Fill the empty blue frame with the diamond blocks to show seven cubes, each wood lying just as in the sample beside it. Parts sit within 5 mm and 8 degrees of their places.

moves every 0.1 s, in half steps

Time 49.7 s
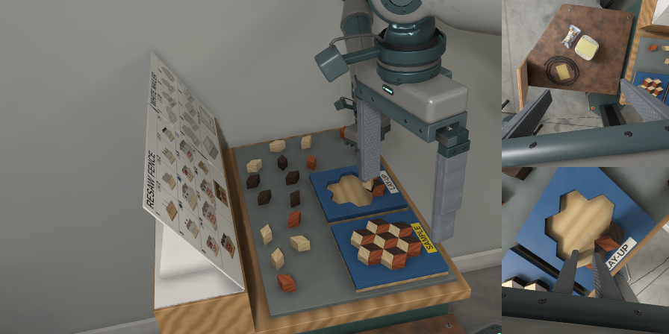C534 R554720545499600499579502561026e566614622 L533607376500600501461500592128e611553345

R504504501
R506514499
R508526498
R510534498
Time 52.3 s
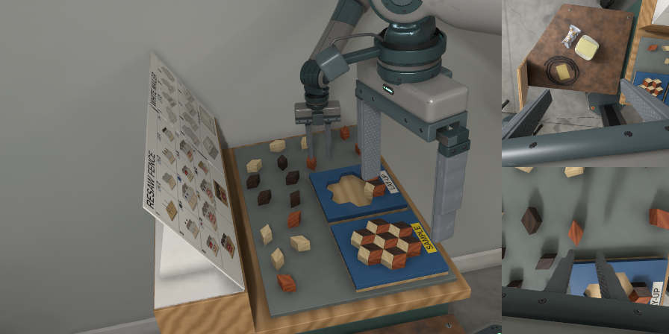C534 R523723586498600499599502489039e578605629 L533606376500600501461500592128e611553345

R420496601502552500500
R420496601502552500500
R420496601502552500500
R420496601500552500500
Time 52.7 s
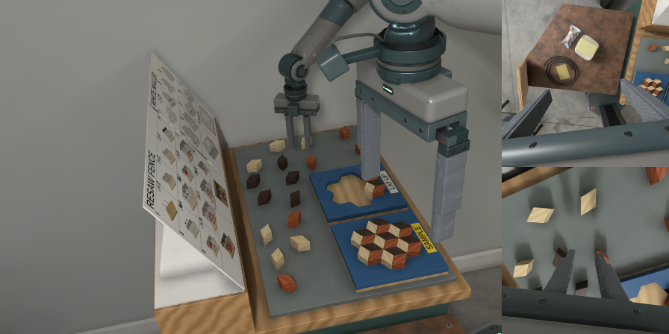C534 R510723602499600500592501461039e576607628 L533606376500600501461500592128e612553345

R422496601500552500500
R424498599500552500500e450524471
R437508584502548500500
R451516563502540500500
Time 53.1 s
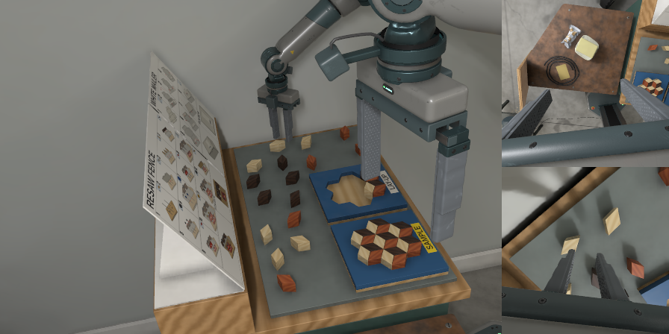C534 R498724618500600499577499437039e570610624 L533606376500600500461500592128e612553345

R470514536502526500500
R487508519502514502500
hold
R502498502
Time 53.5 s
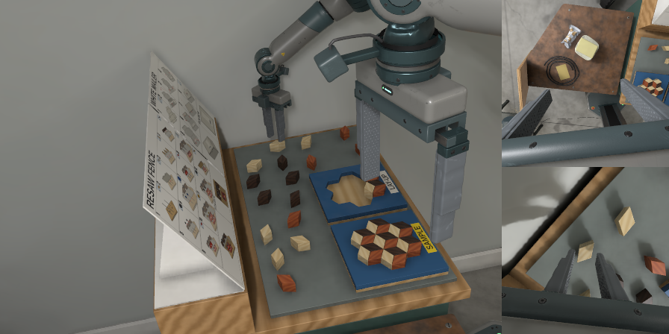C534 R494726623500600500570500428039e566612622 L533607376500600501461500592128e612553345

hold
hold
R504514499500502500500
R504530499500504500500
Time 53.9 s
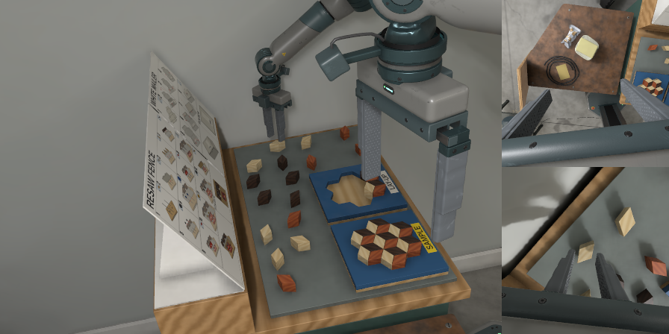C534 R494726623500600500569500428039e566612622 L533606376500600501461500592128e612553345

R506532499
R504522499
hold
hold
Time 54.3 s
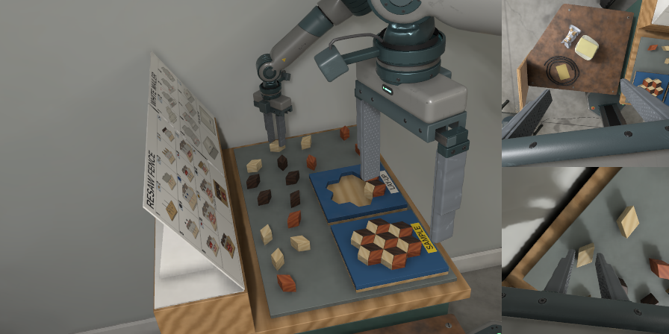C534 R494731623500600500568500427039e565615620 L533606376500600501461500592128e612553345

hold
R504496499500500500475
hold
hold
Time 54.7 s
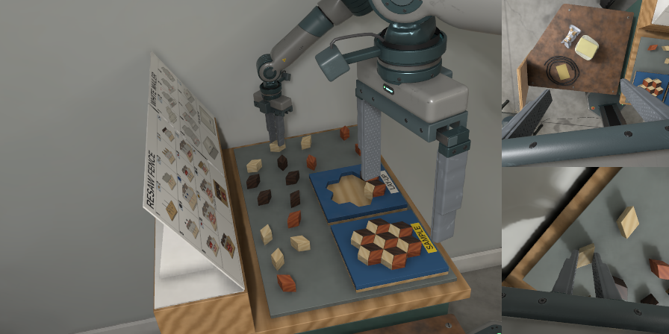C534 R494731623500600500568500427026e565615620 L533606376500600501461500592128e612553345

hold
R502494500
R504476497500496500500
R507454495500488500500
R515438485500474500500
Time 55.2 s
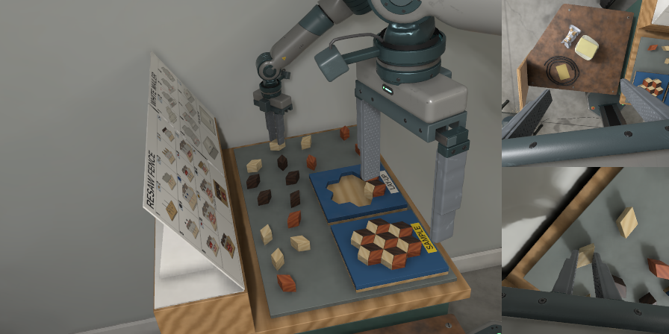C534 R494729623500600500569500428026e566613621 L533606376500600501461500592128e612553345

R527434470500460500500
R547442450500452500500
R566456430500448500500
R580474417500448500500
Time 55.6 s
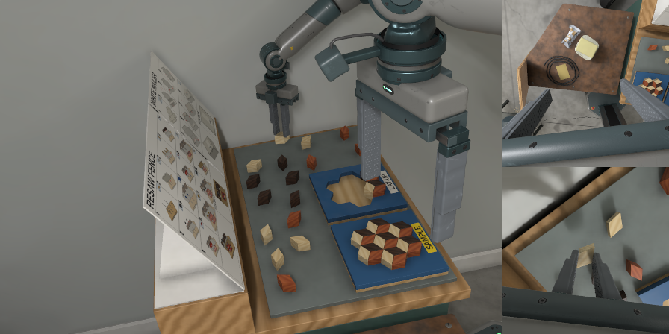C534 R500720617500600500584500446026e573608626 L533606376500600501461500592128e612553345

R584486410500446500500
R586494410498446498500
R586496408498446498500
R586498408498448498500
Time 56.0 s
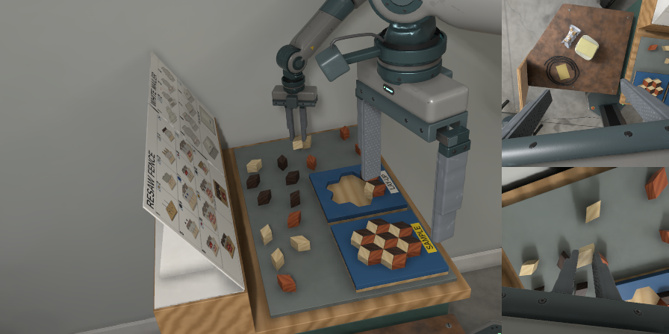C534 R513718602500600500596501473026e579604630 L533606376500600501461500592128e612553345

R586498408500448498500
R586496408500448498500
R586496410500446498500
R586496410498446500500
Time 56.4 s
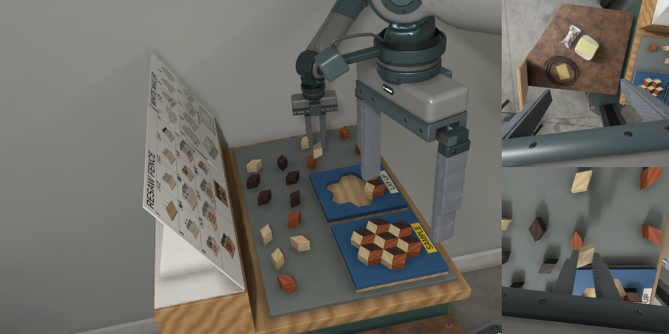C534 R526718588500600501600500502026e582602631 L533606376500600501461500592128e611553345

R586498410498446500500
R586498410500448500500
R586498408500448498500
R586498408500448498500
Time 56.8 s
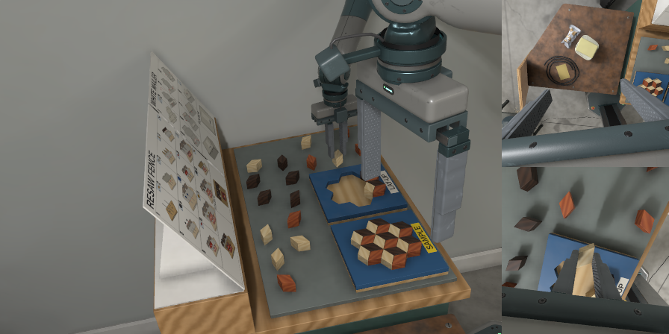C534 R539718574499600500595500531026e581603630 L533606376500600501461500592128e611553345

R583498412500448498500
R571502425500452500500
R556506442500458500500
R534506465498472500500
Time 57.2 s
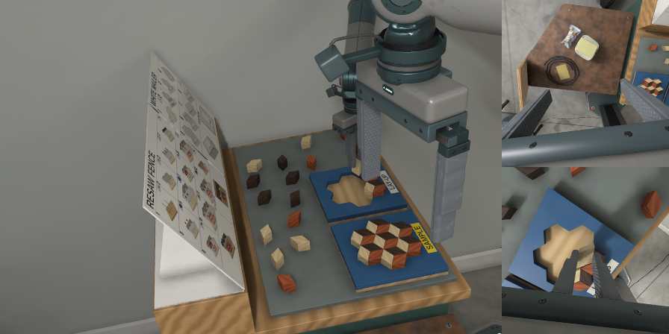C534 R550719562500600501583500555026e577607628 L533606376500600501461500592128e611553345

hold
hold
R506498497500498500500
R504498499
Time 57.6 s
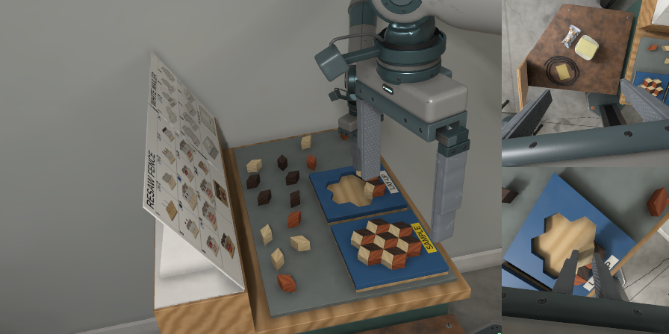C534 R552719559500600500579500561026e576607628 L533606376500600500461500592128e611553345

hold
R502500500
R502502500
R504510499
R508522498
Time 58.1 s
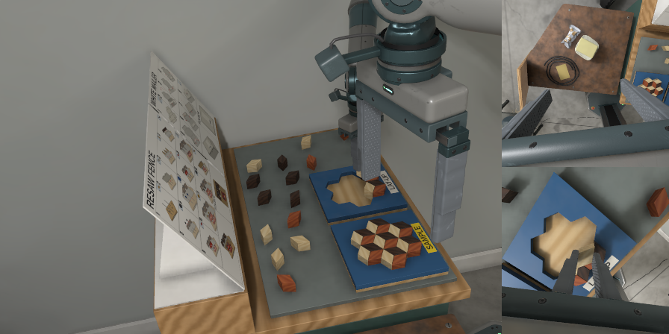C534 R552720559500600500579500561026e576608628 L533606376500600501461500592128e611553345

R510532498
R508538498
R506534499
R504522499
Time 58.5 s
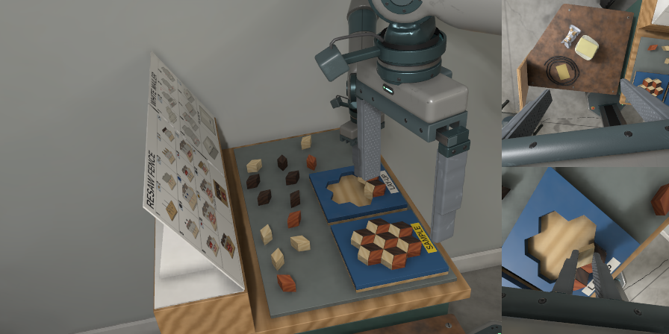C534 R553726559500600500579500561026e574611627 L533606376500600501461500592128e611553345

R502512500500500500513
hold
hold
hold
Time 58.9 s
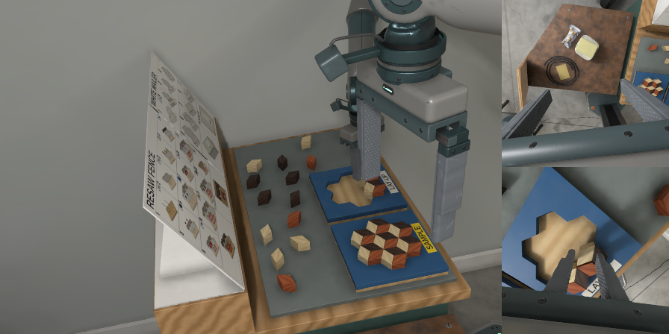C534 R553728559500600500579500561039e574611626 L533606376500600501461500592128e611553345

hold
hold
R504486507500502500500
R505474517500508500500
R511470545500514500500
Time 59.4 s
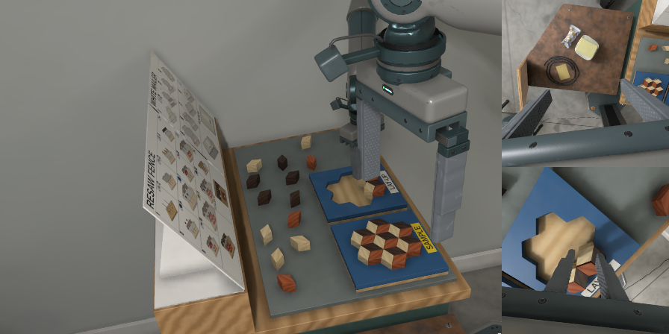C534 R553726560500600500580500560039e575610627 L533606376500600501461500592128e611553345

R514474571500520500500
R519484596500524500500e570446535 Le494502503
R522492612500526500500
R521496618500528502500
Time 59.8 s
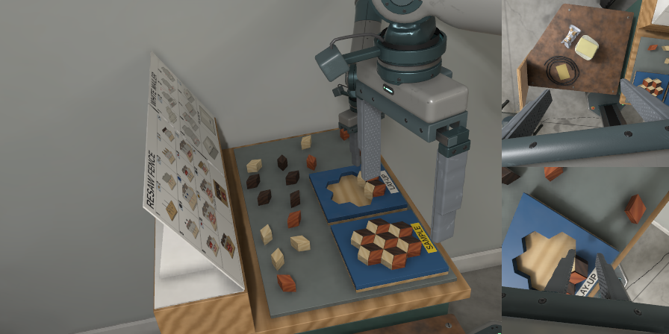C534 R555723573500600500586500550039e585601632 L533606376500600501461500592128e611553345

R524498622500528500500
R524498622502528500500
R521498618502526500500
R518508600502524502500
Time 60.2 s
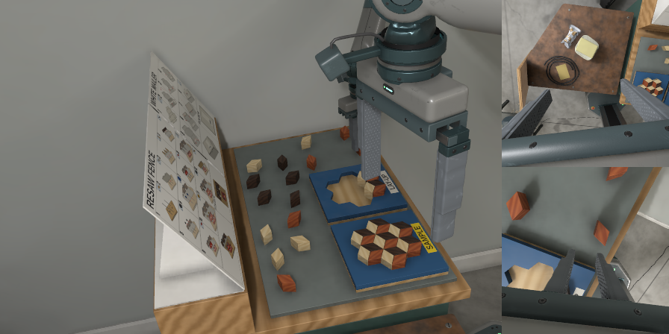C534 R559723593500600500593500537039e596593636 L533606376500600501461500592128e611553345

R515516577500520502500
R511516547500514500500
hold
hold
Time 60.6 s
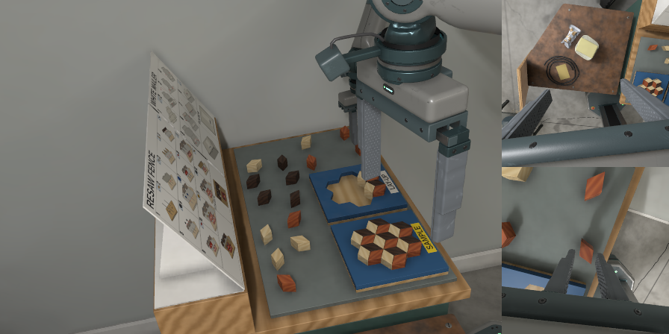C534 R560726603500600500596500528039e599590636 L533606376500600501461500592128e611553345

hold
hold
R502498500
R502510500
R504532499500498502500
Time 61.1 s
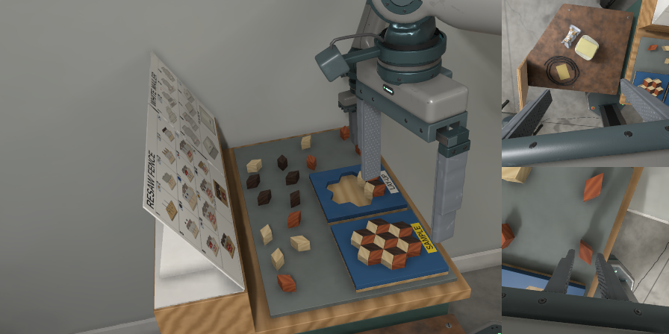C534 R560726603500600500596500528039e599590636 L533606376500600501461500592128e611553345

R504544499
R502536500
R502520500500498500500
hold
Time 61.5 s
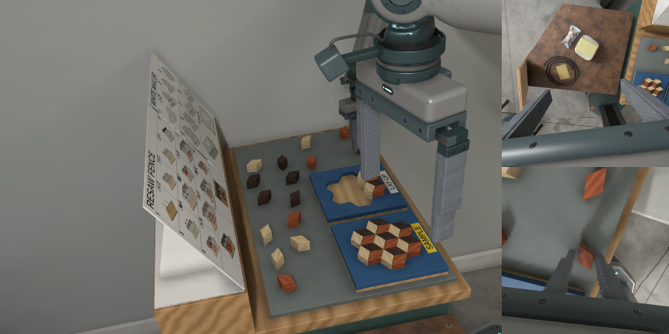C534 R560732603500600500596500528039e595594635 L533606376500600501461500592128e611553345

hold
hold
R504498497500500500475
hold
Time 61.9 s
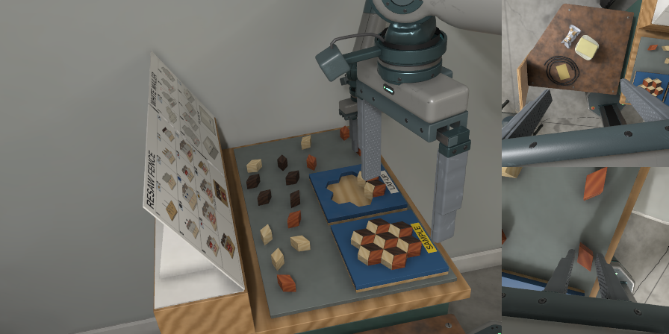C534 R561732603500600500596500529038e595594635 L533606376500600501461500592128e611553345

hold
R502498500
R502486498500498500500e513502504
R502466498500492502500e521488504
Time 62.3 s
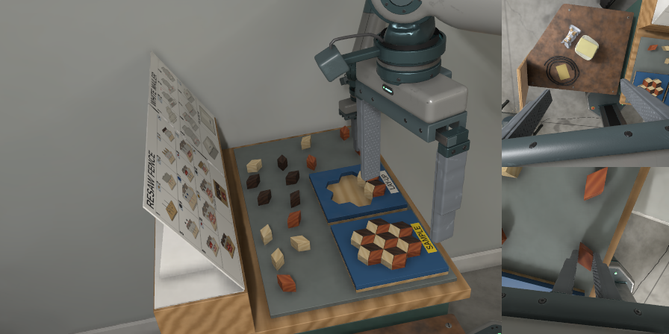C534 R560732603500600500596500529026e595594635 L533607376500600501461500592128e611553345

R502446489500482502500e532478506
R500436480500468500500e527472505
R498438458500458500500e519486502
R494450436500452500500e498500498
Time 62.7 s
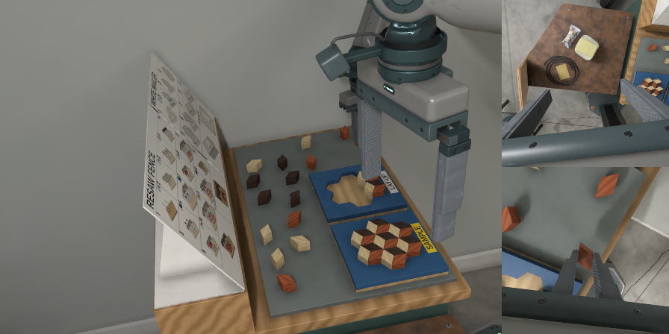C534 R560723599500600500589500545026e600590636 L533606376500600501461500592128e611553345

R490466416500450500500
R486482407500448500500
R487492403500448500500
R487496403500450500500
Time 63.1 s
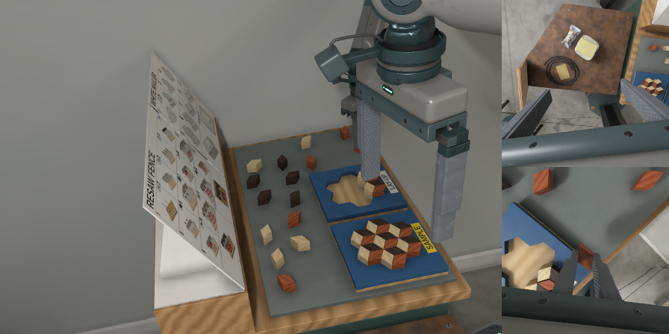C534 R558720585500600500573500568026e595593635 L533606376500600501461500592128e611553345

R489498402500450500500
R489498402500450500500
R489498402500450500500
R489498402500450500500
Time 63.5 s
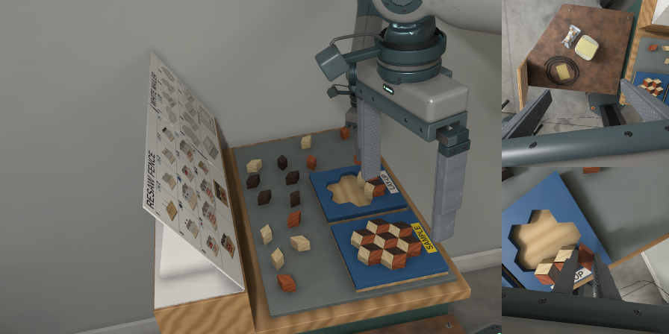C534 R555720569500600500552500586026e585601632 L533606376500600500461500592128e611553345

R487498403500450500500
R487498403498448500500
R487498403498448500500
R489498402500450500500
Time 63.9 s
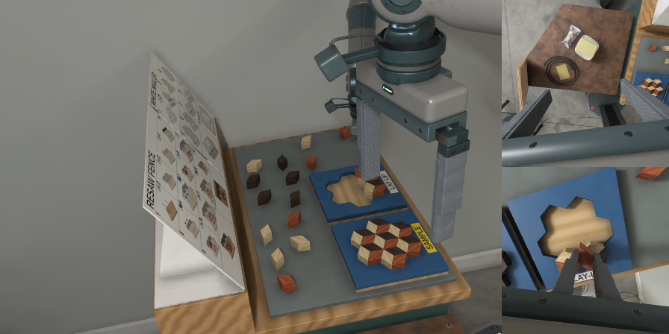C534 R553720554500600500525500597026e574610627 L533606376500600500461500592128e611553345

R489498402500450500500
R487498403500450502500e418552437
R489500411500452502500
R492504428500456500500
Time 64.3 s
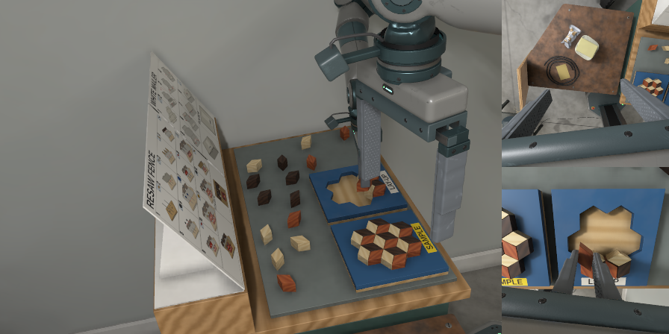C534 R551720539500600500499500600026e562618618 L533606376500600500461500592128e611553345

R497506452500466500500
R499504474
hold
hold
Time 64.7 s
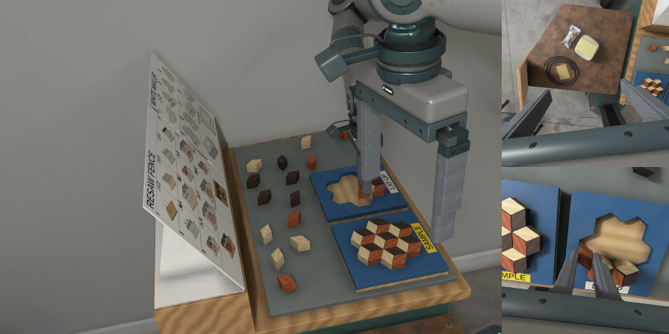C534 R550721535500600500487500599026e557621613 L533606376500600501461500592128e612553345

hold
hold
R502500500
R502504500
R504516501
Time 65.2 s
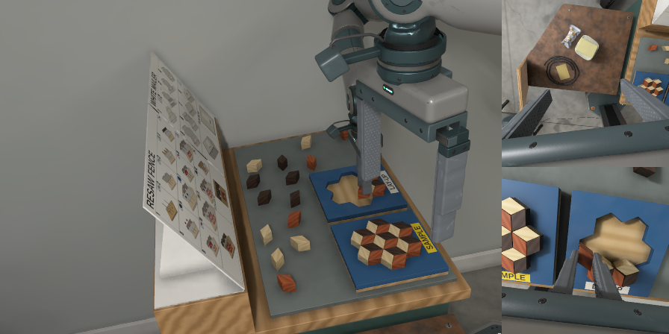C534 R550721535500600500487500599026e557622613 L533606376500600501461500592128e612553345

R506528501
R506542501
R506546499
R504538497
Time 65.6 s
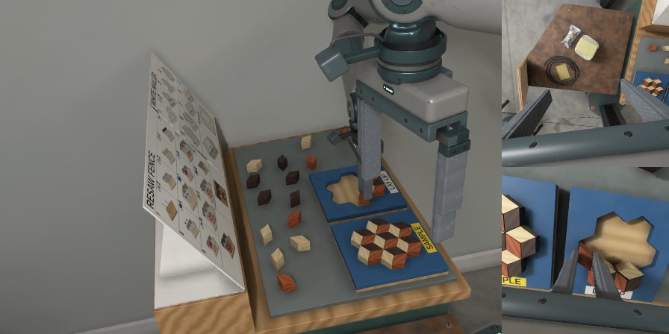C534 R550727535500600500487500599026e556624612 L533606376500600501461500592128e612553345

R503524495500500500513
hold
hold
hold
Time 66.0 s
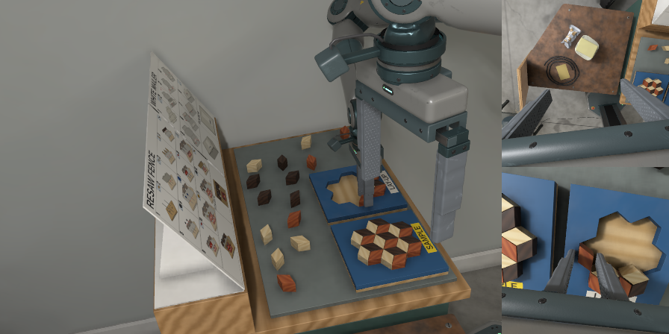C534 R550730534500600500487500599039e556626611 L533606376500600501461500592128e612553345

hold
hold
R502476500
R494456503500496500500
R469452510500490502500
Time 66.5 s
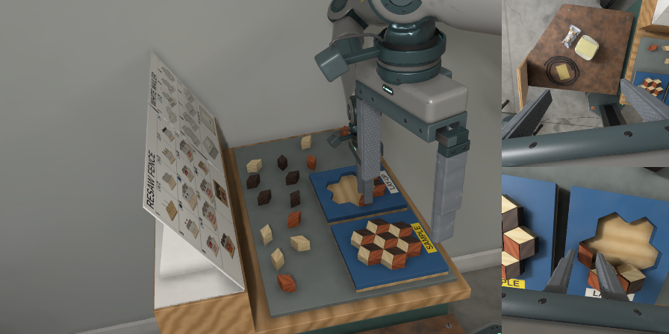C534 R550727535500600500486500599039e556625611 L533606376500600501461500592128e612553345

R440464518500482500500
R406480529500478500500
R379490536500474500500
R363494539500474500500
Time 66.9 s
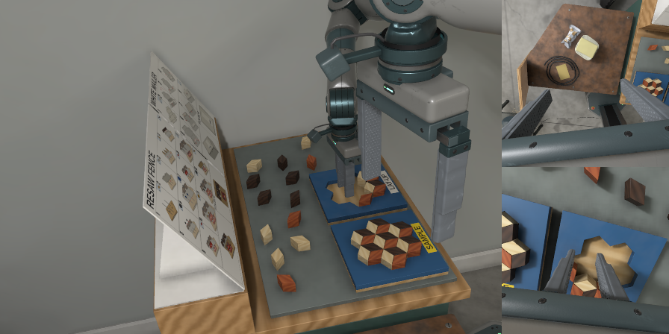C534 R535723539500600500474500597039e557620613 L533606376500600501461500592128e612553345

R357496542500474502500
R355496543500474502500
R361498541500474502500e471494475
R383506535500476502500
